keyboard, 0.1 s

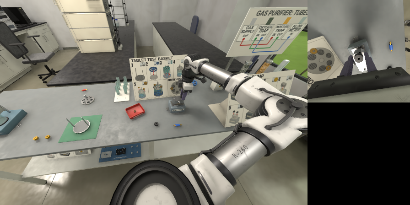R 185 442 486, 0 100 0, -2 0 -100, 33. Base. Camera 558, 0 72 70, 100 0 0

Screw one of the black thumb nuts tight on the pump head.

> q12
